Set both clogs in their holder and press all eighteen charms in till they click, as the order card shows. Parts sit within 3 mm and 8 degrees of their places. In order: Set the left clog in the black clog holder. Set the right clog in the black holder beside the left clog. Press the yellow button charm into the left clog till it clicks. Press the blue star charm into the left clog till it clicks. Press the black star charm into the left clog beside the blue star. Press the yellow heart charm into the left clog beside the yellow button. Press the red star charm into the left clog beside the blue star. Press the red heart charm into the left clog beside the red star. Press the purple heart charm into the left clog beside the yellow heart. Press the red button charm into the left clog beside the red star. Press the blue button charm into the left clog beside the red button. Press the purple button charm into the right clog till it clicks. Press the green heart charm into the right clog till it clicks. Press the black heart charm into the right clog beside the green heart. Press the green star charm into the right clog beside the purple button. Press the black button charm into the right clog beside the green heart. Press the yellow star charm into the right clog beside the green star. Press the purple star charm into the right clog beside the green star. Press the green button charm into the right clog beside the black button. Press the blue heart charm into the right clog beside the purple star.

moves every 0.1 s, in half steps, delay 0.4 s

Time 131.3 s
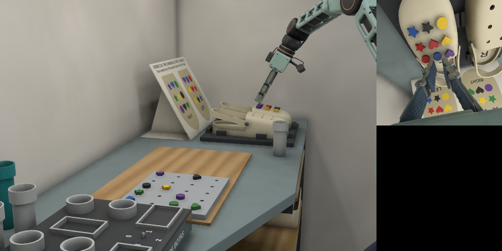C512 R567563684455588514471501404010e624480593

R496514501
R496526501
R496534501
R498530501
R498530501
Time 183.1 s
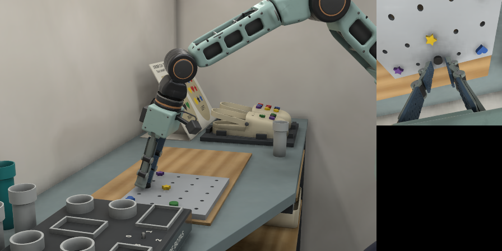C512 R473585511469595508471499404029e575484517

hold
R500500500
hold
hold
hold
R500490500
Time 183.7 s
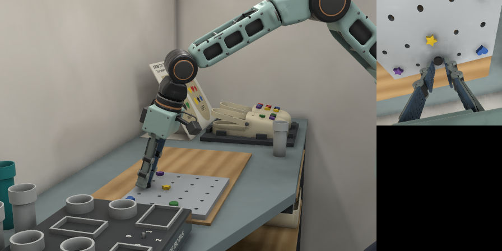C512 R474585511469595508471499404020e575484516

R500474500
R507456508
R516442522
R529438545
R545446565
R554456578
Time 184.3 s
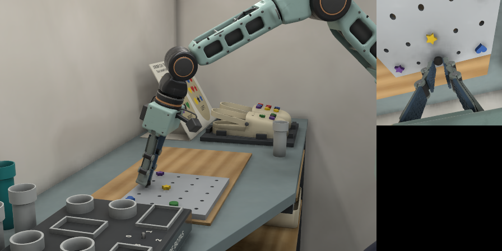C512 R474583511469595508471499404019e576483517

R558464583500500500500
R558472583
R559476587503500501500
R559480585503500501500
R559482587503500501500
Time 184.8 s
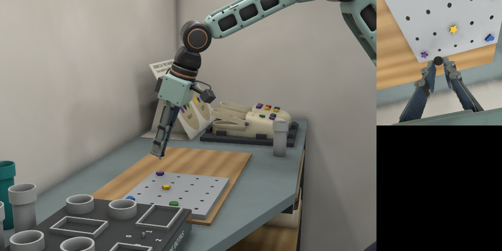C512 R483568525468594508471499404019e588472524

R559484587501500502500
R559486585501500502500
R559488587501500502500
R559488587503500503500
R559490587
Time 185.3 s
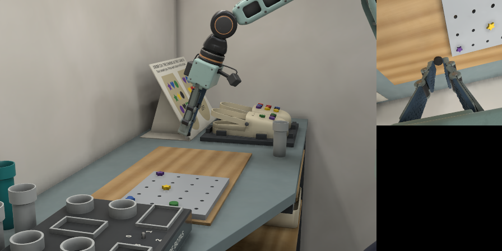C512 R499561549466594509472499404019e604462533

R557490588501500504500
R557492588
R559492587501502504500
R559494585
R560496589503500503500
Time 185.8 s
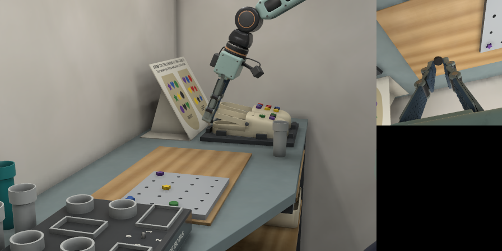C512 R516558573463592510472500404019e617457538

R560496589
R559496587503500501500
R557498588501500504500
R561500591
R561502591501500504500
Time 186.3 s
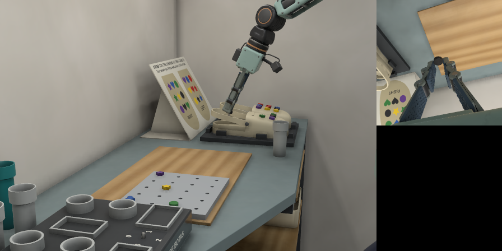C512 R532556598459591512472500404019e624456541

R557502588
R557504588503502501500
R558506590
R555510586503500501500
R552514585
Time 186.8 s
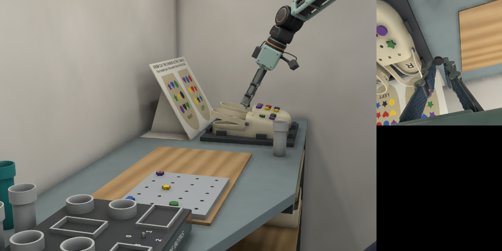C512 R548555622457589512472499404019e625457548

R543520572
R530526553
R516530532
R505526513
R499518503
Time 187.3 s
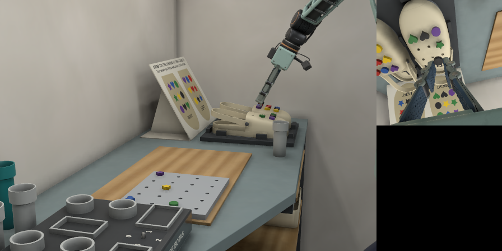C512 R564558646456589513472500404019e621461560

hold
hold
R500500500498500501500
hold
R500500500
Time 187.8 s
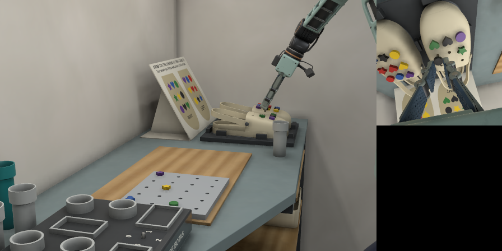C512 R568564654456589514472501404019e619464568

R500502500
R497506499
R497510499
R498510501
R498510501
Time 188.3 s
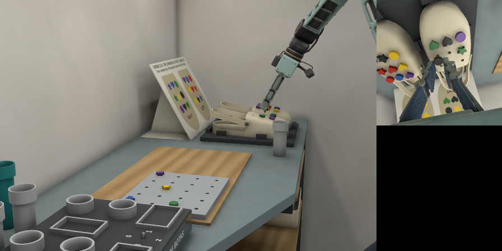C512 R568564654455589513472500404019e619465568

R498512501
R498512501
R500506500
hold
hold
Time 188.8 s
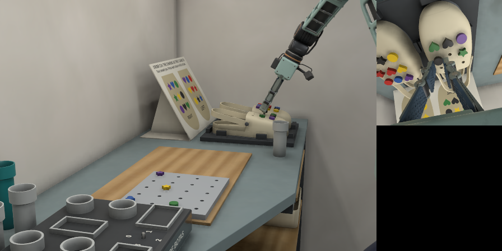C512 R567567654455589513472500404019e618465569

R497516499
R496530499
R496530499
hold
hold
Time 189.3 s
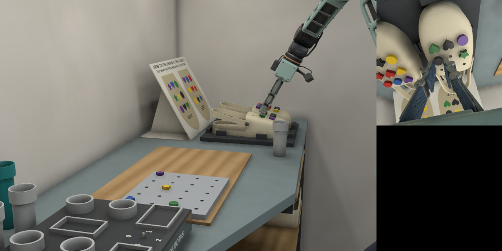C512 R567568654455588513472500404019e618465570

hold
R498514501
R500502500
R500498500
R500498500500500500510
R500498500500500500505
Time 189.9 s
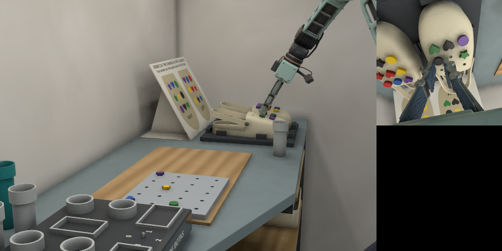C512 R567569654455588514472501404019e618466570

hold
hold
R500498500
R501484497
R501468491500500500506
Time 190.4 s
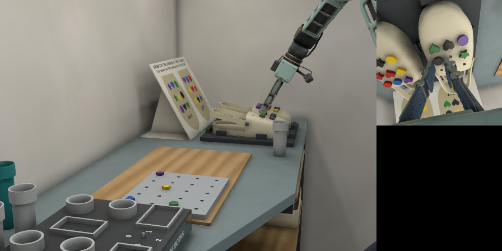C512 R567568654455588514472500404024e618465570

R488462466
R471468438
R457476418
R450484410499500498500
R446488405
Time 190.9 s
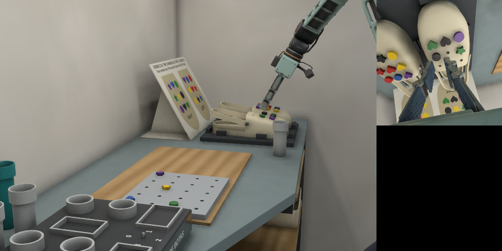C512 R567564653455588514472500404027e619464568

R447492407499500498500
R446494405499500496500
R446496405
R446498405497500497500
R447498407497500497500
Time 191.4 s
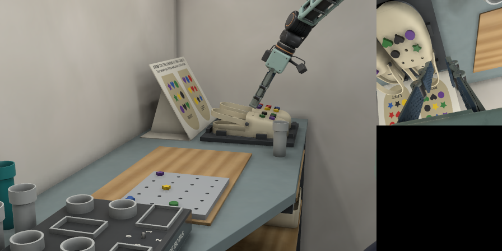C512 R554558629456589514472501404030e624458552

R444500405497498497500
R445502407499500496500
R446504405499500496500
R445504403499500496500
R444504405497500497500
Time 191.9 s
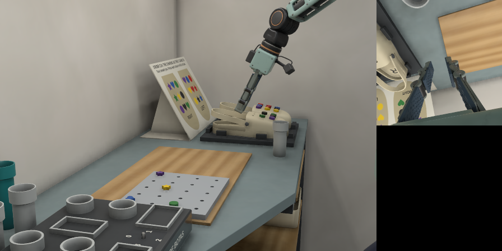C512 R539557603459590513471500404030e627456542

R445506407496500495500
R444506405
R444508405499500496500
R444510405499500496500
R446512409497500497500
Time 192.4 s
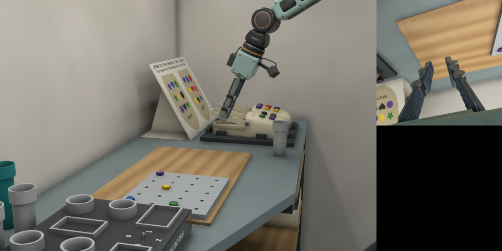C512 R524558576463592511471500404030e625456538

R444512405
R445514407499500498500e449518472
R444518405499498498500
R448522408499498498500
R446524411497500499500
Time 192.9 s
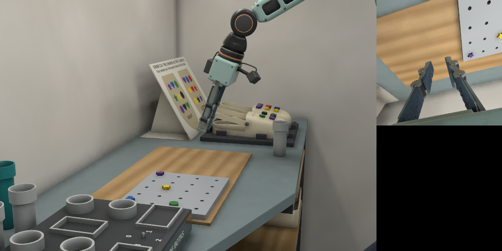C512 R509561550467594510471500404030e613458535

R446528409
R449536412
R455542423500500500500
R467546444
R478548463
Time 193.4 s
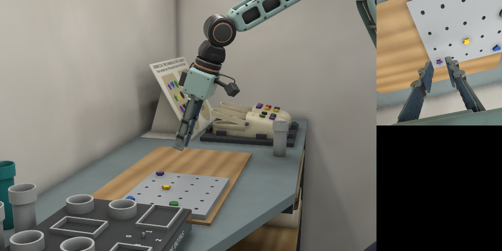C512 R494567524469595509471500404030e598465527

R489538483
R496526495
R501512502
hold
R500500500
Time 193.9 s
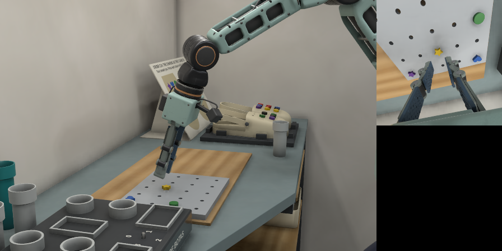C512 R485579508470595509471500404030e585475518

hold
R500502500
R500514500
R500524500
R500518500
R500506500
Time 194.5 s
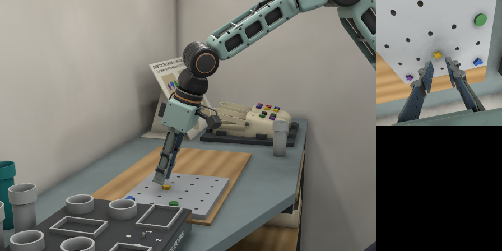C512 R484581508469595509471500404030e583476518

hold
R500502500498500501479
R500500500
R500498500500500500500
hold
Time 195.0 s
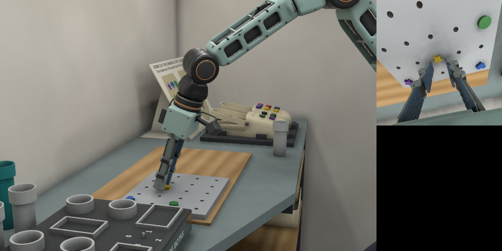C512 R485585508469595509471500404030e582477517

R500498500
R500484500
R501464502
R510446516
R521438535
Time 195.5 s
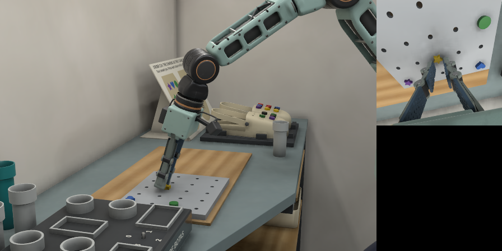C512 R485585508469595508471499404020e582477518

R534440558
R545450577
R553460587500500500500
R553468587503500501500
R554474589503500501500
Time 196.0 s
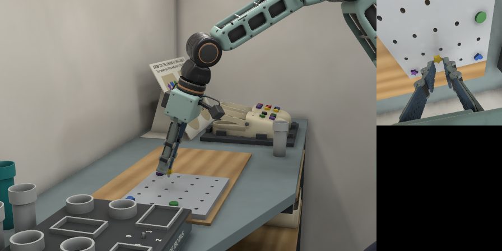C512 R487574512469595508471499404020e588472520

R554478591
R555480593501500502500
R554484589
R554484589503500503500
R554486591503500503500
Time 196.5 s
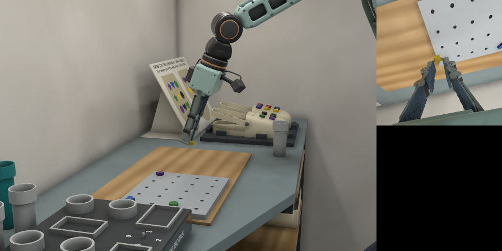C512 R500563534467594509471499404020e604462530

R555488593
R553490593501500504500
R552490592
R554490591503502503500
R554494591503500503500
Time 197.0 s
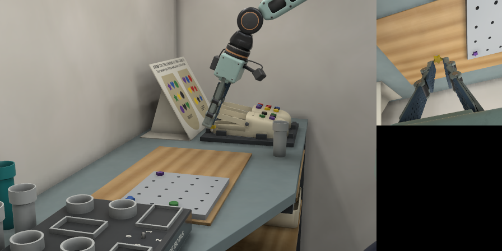C512 R515559560464593510472499404020e619457536

R555496593503500503500
R555494593501500504500
R554496591501500504500
R553498593
R552500592503500501500
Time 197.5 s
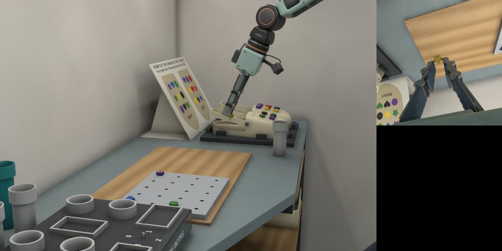C512 R530556586461591511472500404020e628455538

R553500593503500503500
R555502593
R554506595501502502500
R553508593501502502500
R549512588
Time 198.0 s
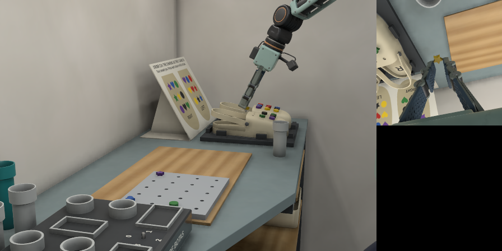C512 R544555609458590512472500404020e628456543

R545516582503500501500
R535524566
R523528545
R509528524
R499524509
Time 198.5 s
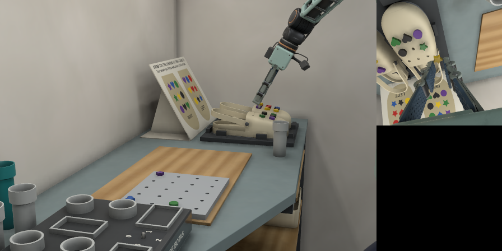C512 R560557637456589513472500404020e623459554

R498514501
hold
hold
hold
R499504498
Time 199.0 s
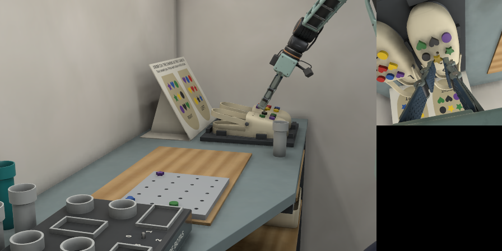C512 R565564648455588514472501404020e619462563

R497508499
R497512499
R498512501
hold
hold
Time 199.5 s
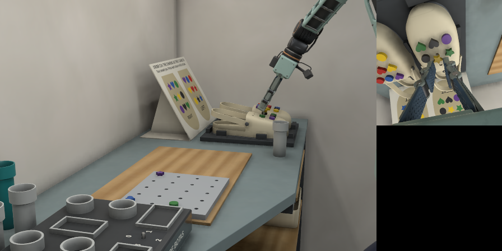C512 R565565648455588514472501404020e619462563

hold
hold
R500498500
hold
R500498500498500501510
R500500500498500501506
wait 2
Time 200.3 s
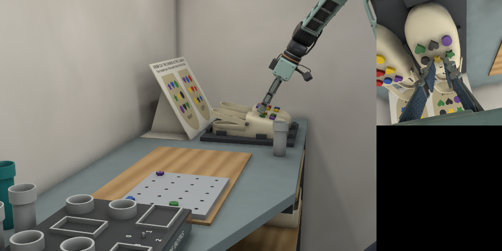C512 R564566648456588514472501404020e619463564

R500498500500500500504
R502492499
R504486499
hold
hold
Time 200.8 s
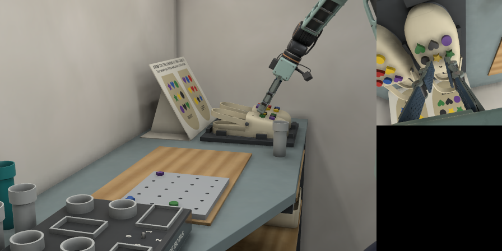C512 R564566648455588513472500404026e619463564

R500500500
R500500500500500500470
hold
hold
hold
hold
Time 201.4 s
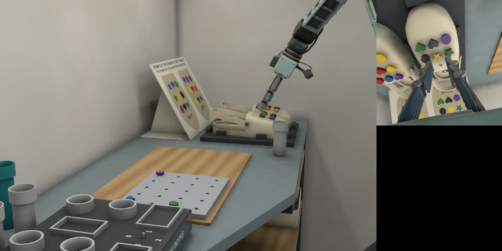C512 R565564648455588513472500404030e619462563

hold
R500506500
R498516501
R496526501
R496532501
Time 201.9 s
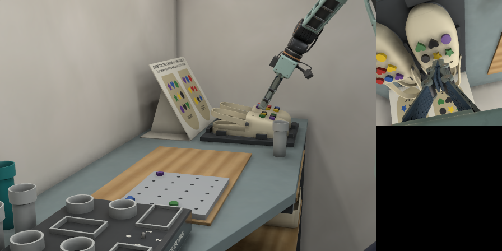C512 R565564648455588513472500404000e619462563

R498530501
R498530501
hold
hold
R498514501
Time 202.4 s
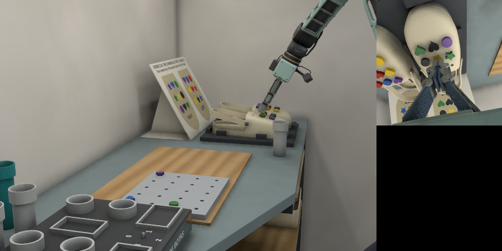C512 R564567648455588514472501404000e618463565

R500496500
R503478497
R501462491500500500530
R483460470
R461468444
R447476424
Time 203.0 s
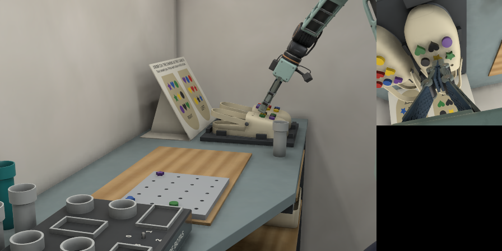C512 R564567648455589513472500404000e619463564

R439482416499500498500
R437488414499500496500
R432492412
R434496413499500496500
R434498413
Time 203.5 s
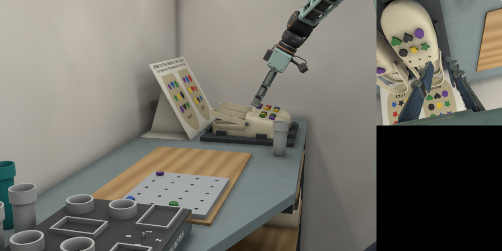C512 R556558634455588514472500404030e622459554

R432500414499500496500
R435502415498500494500
R432504414
R434506413497500497500
R434508413496500495500
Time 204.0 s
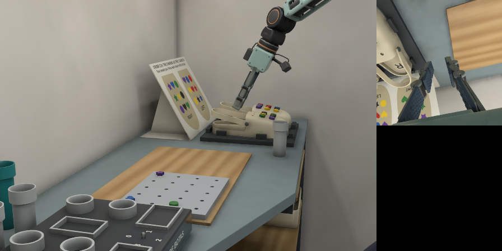C512 R538556610458590513471501404030e624457545

R432508414
R432510414499500496500
R433512416499500496500e452514479
R433516416497500497500e449516476
R432516414497500497500
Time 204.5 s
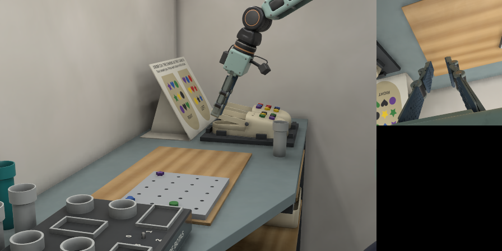C512 R519558586463592511471500404030e618458541

R435518415499500496500
R436522417
R436526417497500499500
R436532419
R438540425499498498500
